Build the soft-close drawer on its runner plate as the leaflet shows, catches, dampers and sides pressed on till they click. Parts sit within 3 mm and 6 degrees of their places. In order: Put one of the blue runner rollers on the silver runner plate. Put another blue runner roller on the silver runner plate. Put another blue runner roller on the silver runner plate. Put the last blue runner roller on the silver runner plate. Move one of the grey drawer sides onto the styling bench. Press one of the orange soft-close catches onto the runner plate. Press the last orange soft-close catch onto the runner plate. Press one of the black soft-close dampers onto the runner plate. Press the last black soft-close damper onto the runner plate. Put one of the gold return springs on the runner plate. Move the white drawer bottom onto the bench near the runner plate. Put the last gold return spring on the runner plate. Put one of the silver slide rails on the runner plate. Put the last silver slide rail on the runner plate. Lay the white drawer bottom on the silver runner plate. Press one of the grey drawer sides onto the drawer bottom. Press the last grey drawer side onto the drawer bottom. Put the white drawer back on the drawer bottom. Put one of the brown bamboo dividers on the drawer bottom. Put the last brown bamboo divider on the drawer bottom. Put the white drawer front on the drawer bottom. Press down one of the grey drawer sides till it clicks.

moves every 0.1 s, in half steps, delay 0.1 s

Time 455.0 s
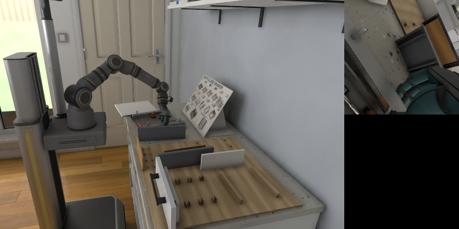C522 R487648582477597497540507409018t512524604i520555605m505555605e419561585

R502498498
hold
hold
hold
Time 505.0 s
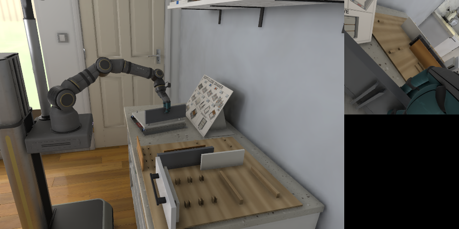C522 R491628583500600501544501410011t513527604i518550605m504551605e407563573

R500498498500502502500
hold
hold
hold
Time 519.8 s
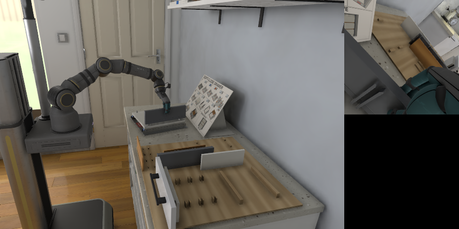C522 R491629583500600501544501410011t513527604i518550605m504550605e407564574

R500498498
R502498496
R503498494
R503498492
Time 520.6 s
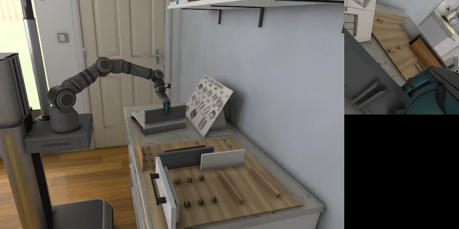C522 R491629583500600501544501410011t513527604i518550605m504550605e407563573

hold
R500498502
R504498502
hold
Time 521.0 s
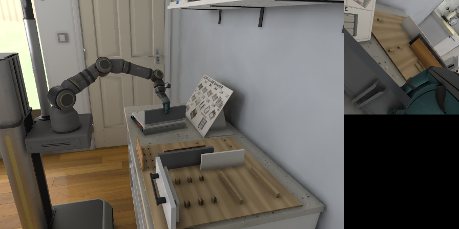C522 R490629583500600501544501410011t513527604i518550605m504550605e407563574

R502500500
hold
R498504498
R500506498
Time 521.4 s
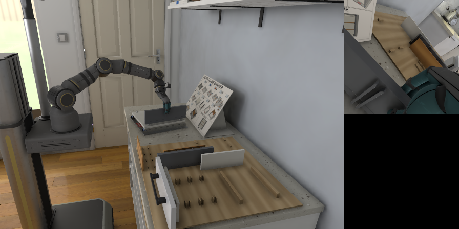C522 R491629583500600501544501410011t513527604i518550605m504550605e407564574

R500510498
R500498498
R500496498
hold
hold
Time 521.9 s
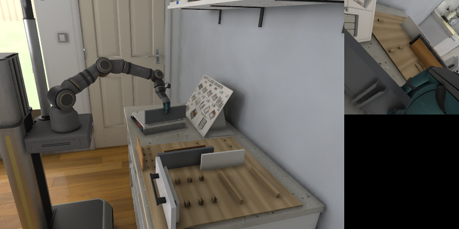C522 R491629583500600501544501410011t513527604i518550605m504550605e407564574

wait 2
R507486493
R515478488
R524476483
R528482479
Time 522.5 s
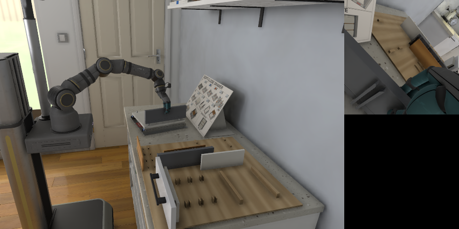C522 R492628583500600501544501410011t513527604i518550605m504550605e408564573

R524490483
hold
hold
hold
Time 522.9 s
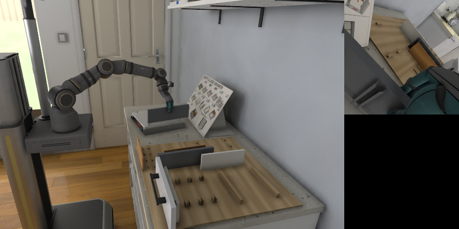C522 R495626580500600501544501410011t513527604i518550605m504550605e410565571

hold
R489500505
R477502513500498498500
R472506517
R474508515
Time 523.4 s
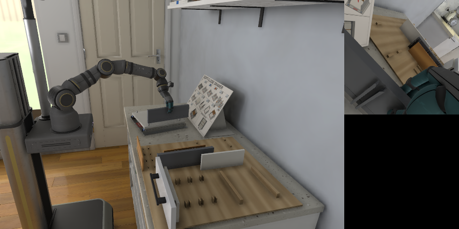C522 R494626581500600501544501410011t513527604i518550605m504550605e410565572

hold
R490502503t502517494i499489495
hold
R498498500
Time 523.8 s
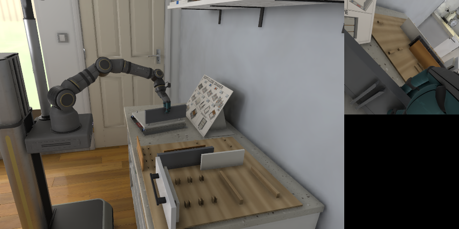C522 R491628583501600501544500410011t513527604i518550605m504550605e407563573

hold
hold
hold
R500496498500498502500
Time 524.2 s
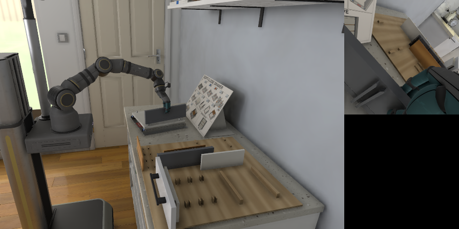C522 R491628583500600501544500410011t513527604i518550605m504550605e407563574

hold
R500498498500498504500
hold
R502498500500500504500
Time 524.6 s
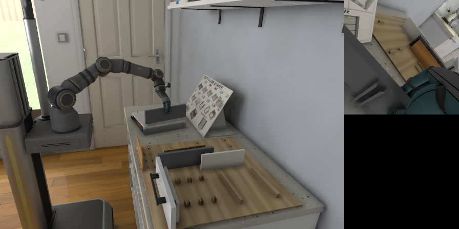C522 R491628583500600501545501411011t513527604i518550605m504550605e407563573

hold
hold
hold
hold
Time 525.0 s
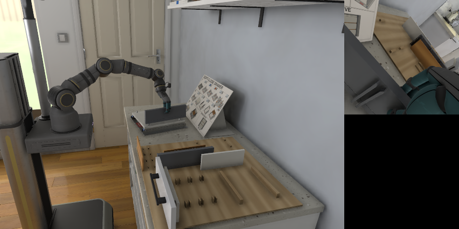C522 R491628584498600501545502411011t513527604i518550605m504550605e408564573

hold
hold
R500496496
hold
hold
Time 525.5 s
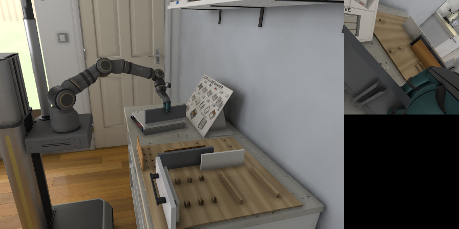C522 R491628584498600501545502411011t513527604i518550605m504550605e408564573

hold
hold
R498498498502498500500
hold
R498500498
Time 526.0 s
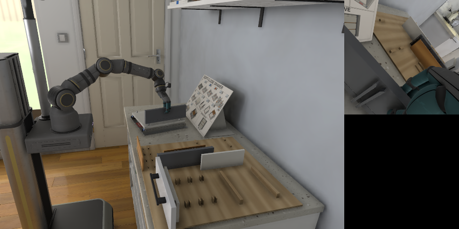C522 R491628583498600501545502411011t513527604i518550605m504550605e408564573

hold
R500502498
hold
R500502498
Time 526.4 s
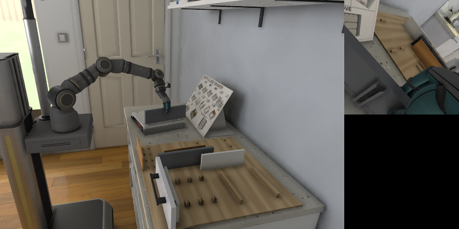C522 R491628583498600502546502411011t513527604i518550605m504550605e407563573

hold
R500502498
R500506498
R500508498
R500496498
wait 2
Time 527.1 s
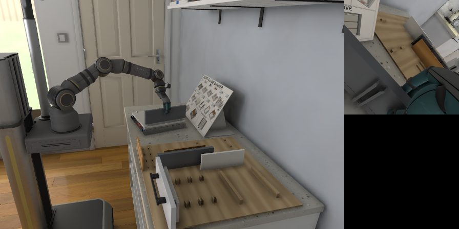C522 R491629583498600502546502411011t513527604i518550605m504550605e408563573

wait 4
R500498500
hold
R498498502
Rt501517494i499490497
R500498500
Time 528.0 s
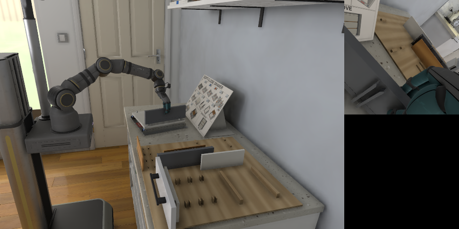C522 R491629583498600501546502411011t513527604i518550605m504550605e408563573

R502498496
R503498494
R503498492
hold
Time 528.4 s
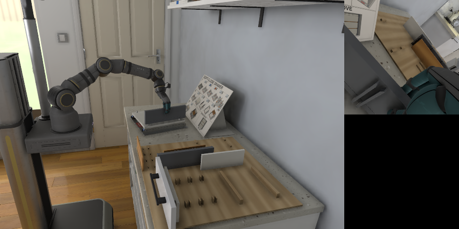C522 R491629583498600501546502411011t513527604i517550605m504550605e408563573

R499498494
R498498496
R496498500
hold
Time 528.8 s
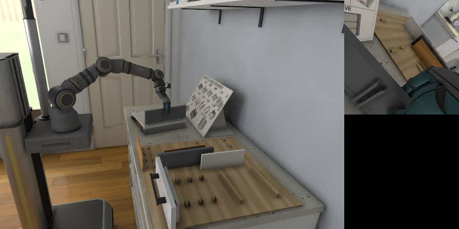C522 R491629583498600502546502411011t513527604i517550605m504550605e407563573

R500498502
R504498502
hold
R502500500
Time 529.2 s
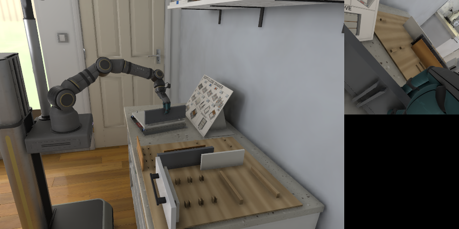C522 R491629583498600501546502411011t513527604i517550605m504550605e407563573

R500502498
R498504498
R500506498
R500510498
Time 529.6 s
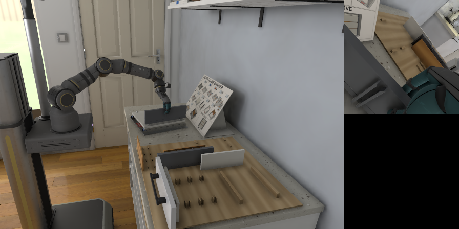C522 R491629583498600502546502411011t513527604i517550605m504550605e408563573

R500496498
R500496498
hold
hold
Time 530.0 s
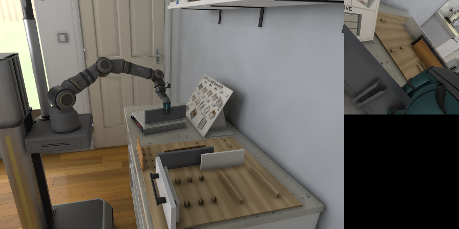C522 R491629583498600502546502411011t513527604i517550605m504550605e408563573

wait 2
R500494498
R500490498
Rt500517494i500489496m500494498
hold
R500494498
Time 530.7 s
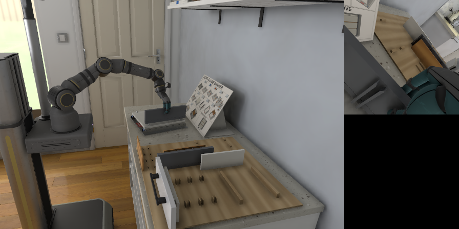C522 R491628583498600501546502411011t513527604i517550605m504551605e408563573

hold
hold
hold
hold
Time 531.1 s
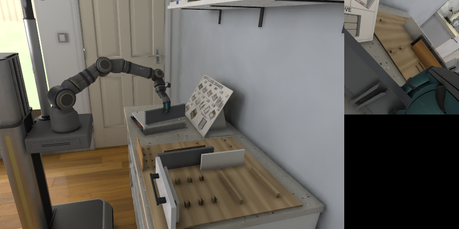C522 R491628583498600501546502411011t512527604i518550605m503551606e407563573

R500496498498502500500
hold
R500496498498504500500
hold
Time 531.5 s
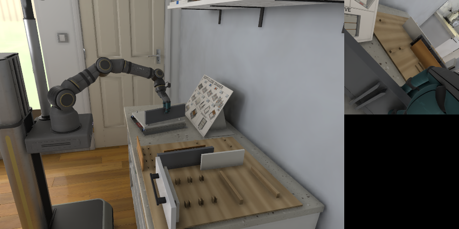C522 R491628583498600501545502411011t512527604i518550605m503551606e408563573

R500496500498504500500
hold
R502498500498504500500
hold
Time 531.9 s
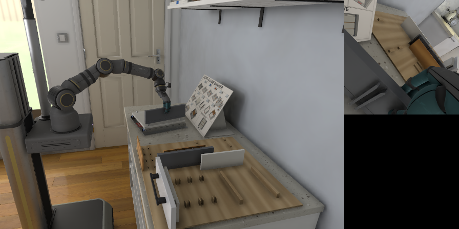C522 R491628583498600500544501410011t512527604i518550605m503551606e408564573

R500498498498504500500t502516494m500493496
R500496498
R500496498498502500500
R500496500498502500500
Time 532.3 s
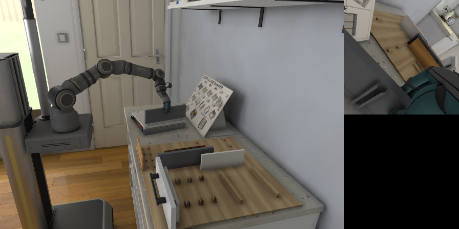C522 R491628583498600499542500409011t512527604i518550605m503551605e409566573

hold
hold
hold
hold
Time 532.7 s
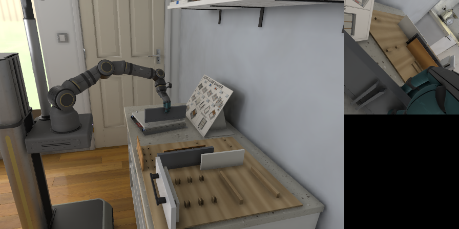C522 R491628584498600498541499409011t512527604i518550605m503551605e409566574

hold
R500498498502500498500
hold
R500496498502498496500
hold
R500496496502498496500
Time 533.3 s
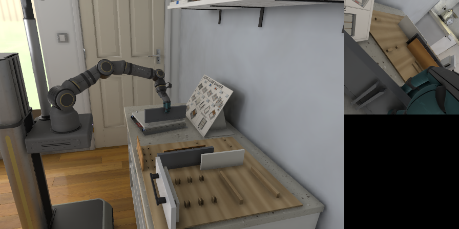C522 R491628584499600499541499409011t512527604i518550605m503551605e409566574

hold
R500498496502498498500
R500498498502498498500
R500496498502498498500
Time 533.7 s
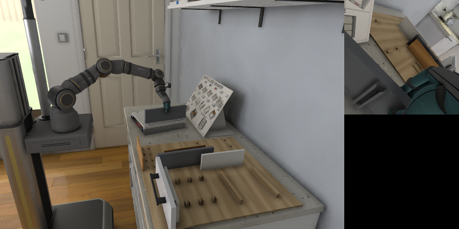C522 R491628583500600499542499409011t512527604i518550605m503551605e408564574

hold
hold
R500498498
hold
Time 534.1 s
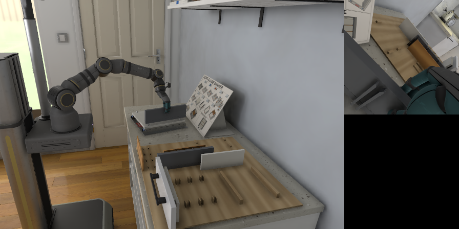C522 R491628583501600500543499410011t512527604i518550605m503551605e407564574

hold
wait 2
R500498498502500498500
hold
R500500498
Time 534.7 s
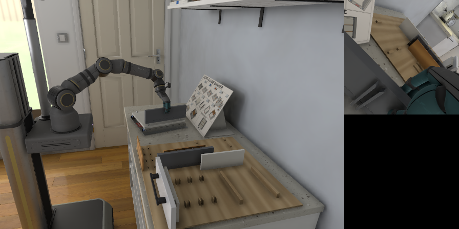C522 R491628583501600500543499410011t512527604i518550605m503551605e407564574

hold
R500500498
R500500498
R500502498
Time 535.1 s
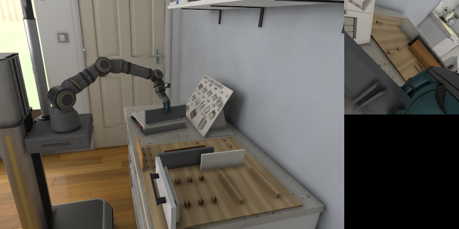C522 R491628583502600500543499410011t512527604i518550605m503551605e407563574

R500502498
R500504498
R500506498t503516495
R500508498
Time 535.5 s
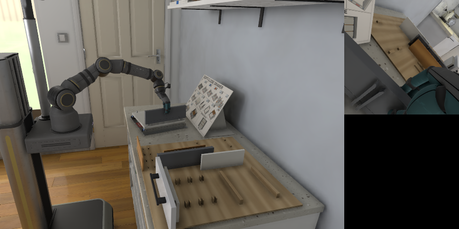C522 R491629583502600500543499410011t512527604i518550605m503551605e407563574

R500496498
hold
hold
hold
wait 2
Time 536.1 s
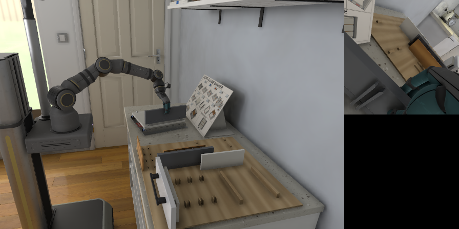C522 R491629583502600500543499410011t513527604i518550605m503550605e407563574

R500498500
hold
R498498502
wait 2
R500498498
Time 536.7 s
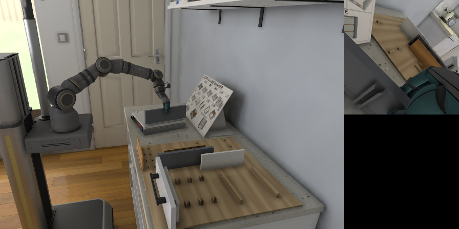C522 R491629584502600500543499410011t513527604i518550605m503550605e407563574

R502498496t502517494m501494498
R503498492
hold
R501498494
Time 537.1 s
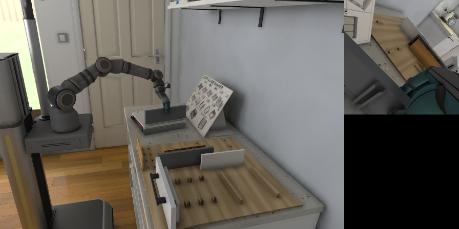C522 R491629583502600500543499410011t513527604i518550605m504551605e407563574

R500498496
R496498498
hold
R498498500
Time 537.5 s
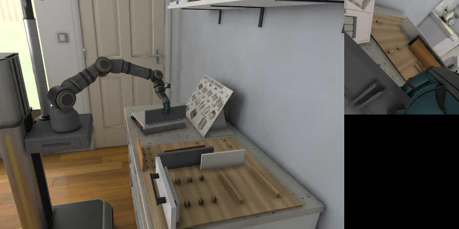C522 R491629583502600500543499410011t513527604i518550605m504551605e407563574

R502498502
R504500502
R504500502
R502500500
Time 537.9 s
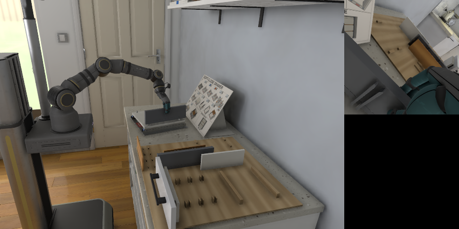C522 R491629583502600500543499410011t513527604i518550605m504551605e407563574

R500502498
R500504498
R500508498
R500510498
R500498498
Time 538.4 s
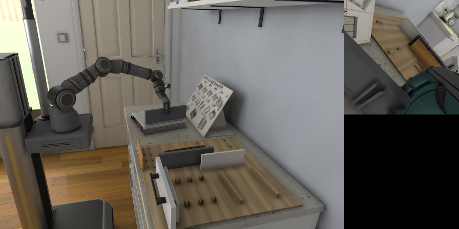C522 R491629583502600500543499410011t513527604i518550605m504550605e407564574

hold
hold
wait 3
R508486495
R515476490
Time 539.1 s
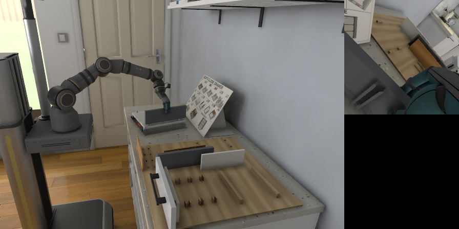C522 R491629583502600500543499410011t513527604i518550605m504551605e407563574

R524476483
R530482481
R524490483
R515494488
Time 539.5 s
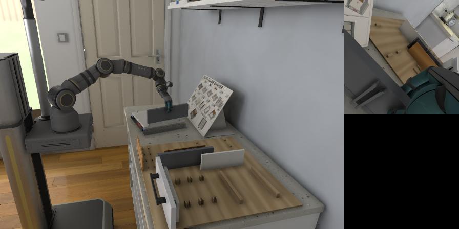C522 R495626581502600500543499410011t513527604i518550605m504551605e409564573

hold
hold
hold
R489500505500500502500
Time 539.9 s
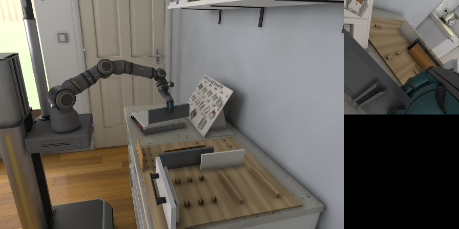C522 R496626580502600500543499410011t513527604i518550605m504551605e410565572

R477504513500500504500
R472506517
R474508515499498506500
R483506510
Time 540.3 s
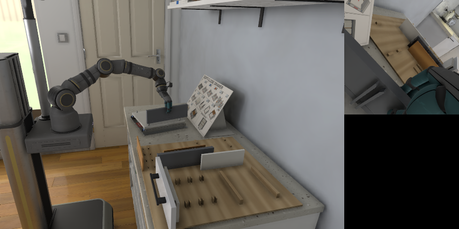C522 R493627582501600500543500410011t513527604i518550605m504551605e409564573

hold
hold
hold
hold
hold
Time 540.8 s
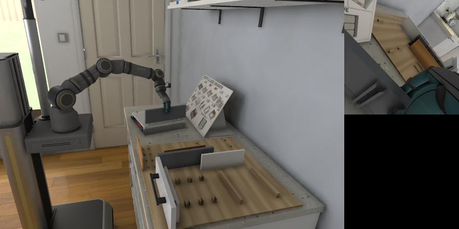C522 R491628583499600500544500410011t513527604i518550605m504551605e408564573

R498498498502502498500
hold
R498500498
R500500498
hold
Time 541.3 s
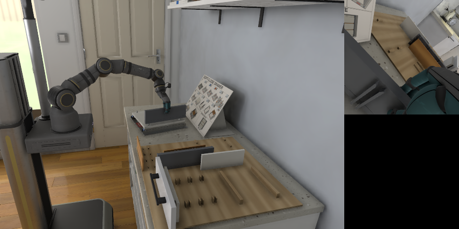C522 R491628583500600500543500410011t513527604i518550605m504551605e408564574

R500502498
hold
R500502498
R500504498
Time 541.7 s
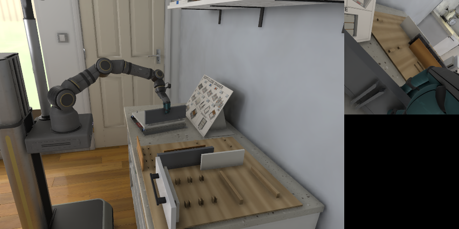C522 R491629583500600500543500410011t513527604i518550605m504551605e408564574

R500508498
R500496498
hold
hold
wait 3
